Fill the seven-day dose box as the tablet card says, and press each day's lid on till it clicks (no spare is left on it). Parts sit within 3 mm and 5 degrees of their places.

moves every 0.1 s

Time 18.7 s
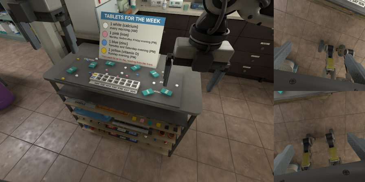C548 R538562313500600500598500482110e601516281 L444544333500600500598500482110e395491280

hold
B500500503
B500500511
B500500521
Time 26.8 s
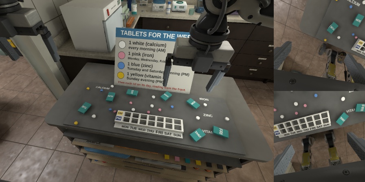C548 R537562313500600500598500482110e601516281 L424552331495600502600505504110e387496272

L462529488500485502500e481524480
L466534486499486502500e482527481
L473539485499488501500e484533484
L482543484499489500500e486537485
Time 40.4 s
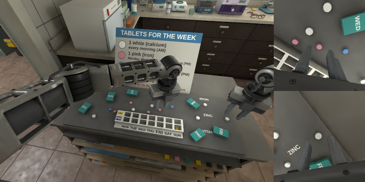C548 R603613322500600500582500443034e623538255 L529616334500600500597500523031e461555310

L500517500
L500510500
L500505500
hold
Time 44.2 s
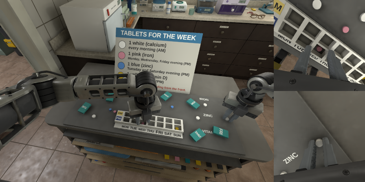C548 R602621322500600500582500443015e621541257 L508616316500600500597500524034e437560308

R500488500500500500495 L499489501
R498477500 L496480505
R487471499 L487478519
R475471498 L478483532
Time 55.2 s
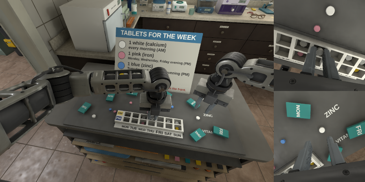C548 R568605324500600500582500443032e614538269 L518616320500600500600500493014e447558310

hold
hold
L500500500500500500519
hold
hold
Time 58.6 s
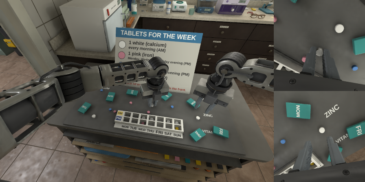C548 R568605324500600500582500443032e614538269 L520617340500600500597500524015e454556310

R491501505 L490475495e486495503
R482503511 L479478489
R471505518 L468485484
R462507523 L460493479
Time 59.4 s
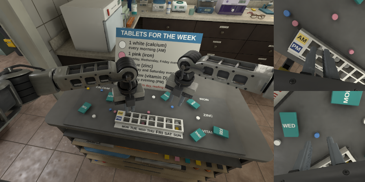C548 R545612338500600499582500443032e594543285 L493611326500600500597500524015e425555307

R496511504 L491509495
hold
hold
hold
R500509500 L500504500
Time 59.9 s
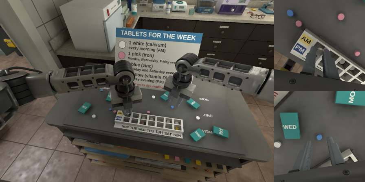C548 R544614338500600500582500443032e592544286 L492613325500600500597500524015e422556306

R500518500 L500508500
R500517500 L500508500
R500510500 L500505500
R500505500 L500503500
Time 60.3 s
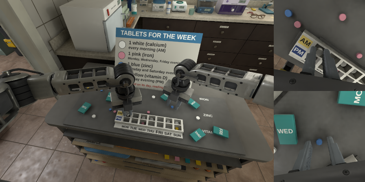C548 R544620338500600500582500443032e590547286 L492616325500600500597500524015e422557305

R500502500
hold
hold
R500500500500500500478 L500500500500500500516
hold
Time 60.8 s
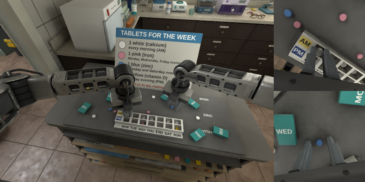C548 R544621338500600500582500443026e590547286 L492616325500600500597500524015e422557305

hold
R500500500500500500497
hold
R500500500500500500497
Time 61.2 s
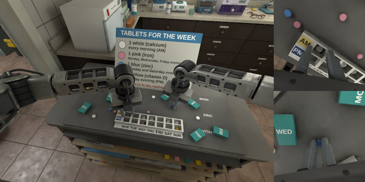C548 R544621338500600500582500443012e590547286 L492616325500600500597500524031e422557305

R500494500500500500497 L500496500
R500484499500500500505 L500490501
R498478495 L501486506
R496477487 L502487513
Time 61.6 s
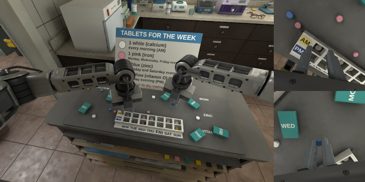C548 R544614337500600500582500443012e592545286 L492612327500600500597500524031e423556306

R492481476 L503491521
R488488466 L504495529
R486495459 L505499532
R485500455 L505503530
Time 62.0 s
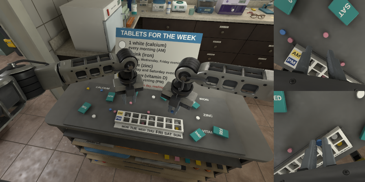C548 R539609321500600501582500443012e598542283 L494610339500600499597500524031e428553309

R487505461e506501496 L503507523
R491510474 L501511513
R495510486 L500510506
L500505502
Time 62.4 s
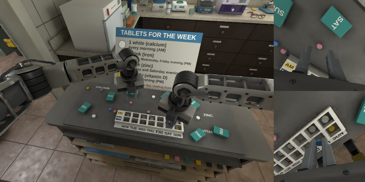C548 R535612311500600500582500443012e599543281 L494614344500600500597500523031e431554310

L500501500
hold
hold
R500505500 L500509500
R500509500 L500518500
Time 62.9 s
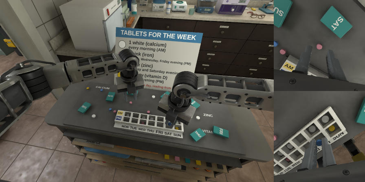C548 R535613311500600500582500443012e599544281 L494615344500600500597500524031e432554310

R500508500 L501517499
R500505500 L500511499
L500505500
hold
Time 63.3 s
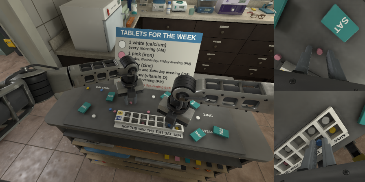C548 R535616311500600500582500443012e599545281 L494621344500600500597500524031e432556309

hold
R500500500500500500519 L500500500500500500479
hold
hold
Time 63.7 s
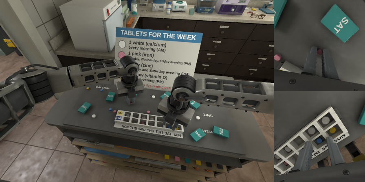C548 R535616311500600500582500443031e599545281 L494621344500600500597500524012e432556309

L500499500500500500497
hold
L500500500500500500497
R500499500 L500499500500500500497
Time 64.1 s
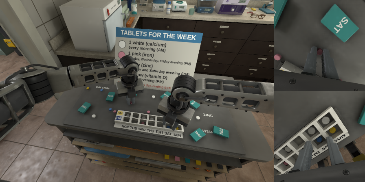C548 R535616311500600500582500443031e599545281 L494620344500600500597500524012e432556309

R500495500 L500490500500500500504
R501490500500499500500 L500480498
R503487501500492500500 L499476490
R504485502500484500500 L497478480
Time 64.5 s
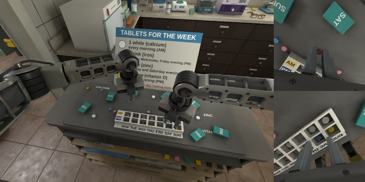C548 R536611311500600500587500451031e600543281 L494612341500600500597500524012e430554309

R505485504500479500500 L495485469
R506487504500479500500 L494493460
R507489504500486500500 L493502456
R506491504500494500500 L494508459
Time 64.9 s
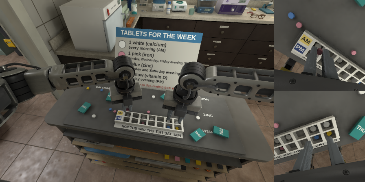C548 R539606313500600500597500474031e602539281 L491610324500600500597500524012e422554307

R504495503500498499500 L496515473
L498518488
R500500500500500500500 L499512496
hold
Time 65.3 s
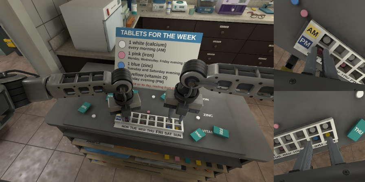C548 R539605314500600500597500475031e602538280 L491616319500600500597500524012e420557304

hold
hold
L500500500500500500519
hold
hold
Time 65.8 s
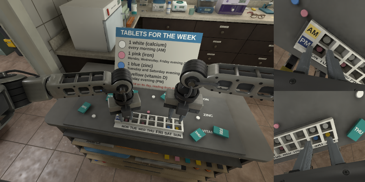C548 R539605314500600500597500475031e602538280 L491616319500600500597500524031e420557304

hold
R496501502 L499495501
R490502507 L497487503500498499500e496498499
R483503513 L488483510500494500500
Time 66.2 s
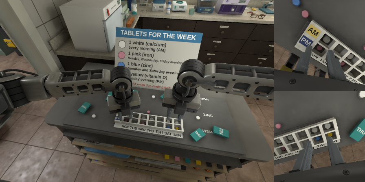C548 R537605315500600500597500475031e600538282 L490613319500600500597500525031e419557304

R476504518 L476487519500488500500
R470505521 L467493526500483500500
R468506523 L462500530500480500500
R469507523 L467506526500483500500
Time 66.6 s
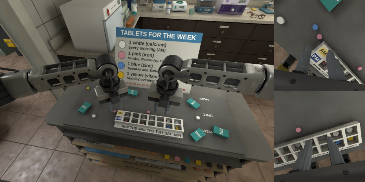C548 R525607324500600500597500475031e587541289 L477609330500600500588500547031e411553301

R472510521 L479513516500490500500
R479512515 L490513508500495500500
R489514508 L496506503
R496511504
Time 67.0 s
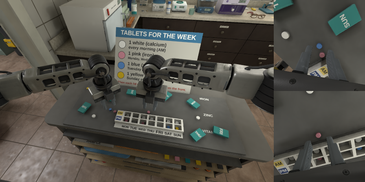C548 R516612330500600500597500475031e575544292 L471614334500600500583500556031e408554299

R499506501
R500501500
hold
hold
hold
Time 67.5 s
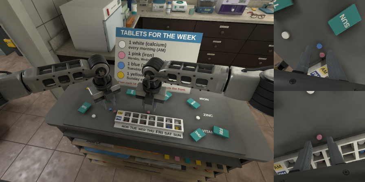C548 R516614331500600500597500475031e575544292 L471614334500600500583500555031e408553299

R500509500
R500518500
R500517500 L500501500
R500511500
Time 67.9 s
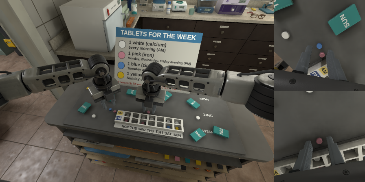C548 R515619331500600500597500475031e574547292 L471614334500600500583500555031e408553299

hold
hold
R500500500
hold
R500500500500500500478
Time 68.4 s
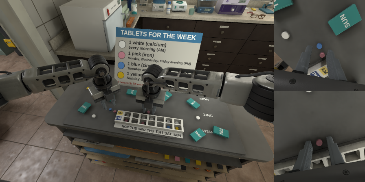C548 R516620331500600500597500475031e574548292 L471614334500600500583500555031e408554299

hold
hold
hold
R500498500
R501489500500500500497
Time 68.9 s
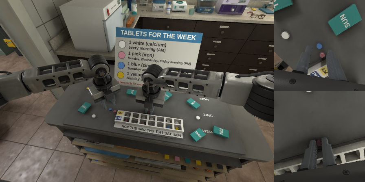C548 R516620331500600500597500475012e574547292 L471614334500600500583500555031e408554299

R502479498500501500497
R506475490500501500497
R511479481500501500497
R518487470500502500497
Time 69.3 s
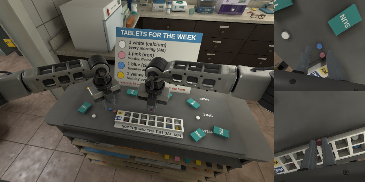C548 R518611326500600501596500473012e580543291 L471614334500600500583500555031e408554299

R521496463499503500500
R518505468
R512511478499501500500
R506509489
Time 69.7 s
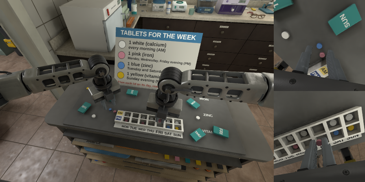C548 R526612313500600500596500471012e591543286 L471614334500600500583500555031e408554299

R502503497
R500500500500500500497
R500500500500500500497
hold
R500500500500500500497
R500500500500500500497
R500500500500500500497
R500500500500500500497
R500500500500500500497
R500502500500500500497 L500505500
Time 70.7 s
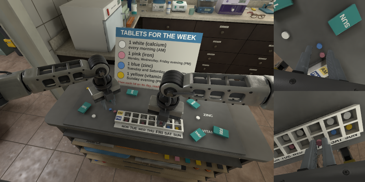C548 R526613312500600500596500470012e592543286 L471614334500600500583500555031e408554299

R500506500500500500497 L500514500
R499508500 L500517500
R499507501 L500513500
R500504500500500500497 L500508500
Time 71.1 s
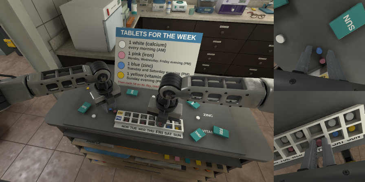C548 R526615313500600500596500470012e591545286 L471620334500600500583500555031e409556298

R501502500500500500497
R501501500500500500497
R500500500
hold
R500500500500500500522 L500500500500500500478
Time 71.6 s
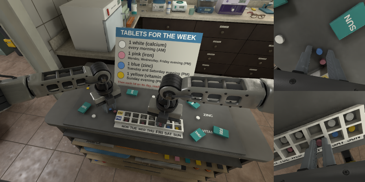C548 R526616312500600500596500470012e591545286 L471621334500600500583500555031e409556298

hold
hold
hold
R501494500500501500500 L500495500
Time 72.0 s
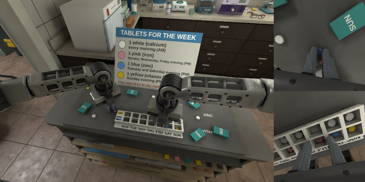C548 R526616312500600500596500470034e591545286 L471621334500600500583500555012e409556298

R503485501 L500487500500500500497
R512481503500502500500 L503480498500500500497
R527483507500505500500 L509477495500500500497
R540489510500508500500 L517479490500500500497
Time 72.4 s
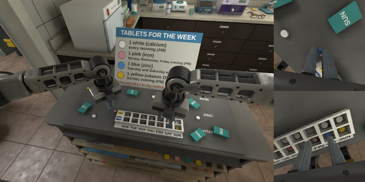C548 R532609314500600500594500466034e597541284 L473613333500600500583500555012e409554300

R547495511500509500500 L526485484500500500505
R550499512500510500500 L533491481
R550500512500510500500 L537497478
R549502512500510500500 L538501477
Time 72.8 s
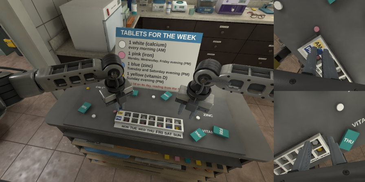C548 R554608319500600500588500453034e609539274 L486608325500600500583500555012e417555304

R548505512500509499500 L537503477
R539510509500507499500 L530507482
R522516505500504500500 L519511489
R509515502500502500500 L509510495
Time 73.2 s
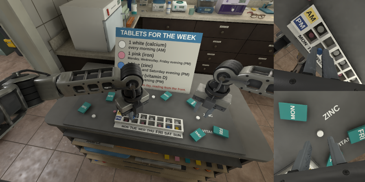C548 R570612323500600500583500444034e614540269 L499611317500600500583500555012e427559306

R503507501 L503505498
hold
R499500500
hold
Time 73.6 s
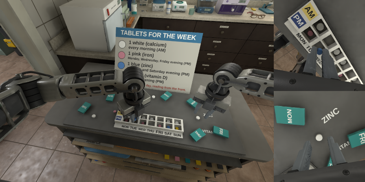C548 R571614323500600500582500443034e614540269 L500613317500600500583500555012e428560306

hold
R500509500 L500504500
R499518500 L500508500
R499517500 L500508500
